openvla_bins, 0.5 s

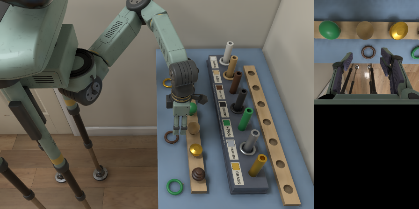R 77 63 981, 1 62 78, 2 78 -62, 70. Base. Camera 901, 0 -62 -78

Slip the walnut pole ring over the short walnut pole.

118 155 154 128 128 128 148 128 128 128
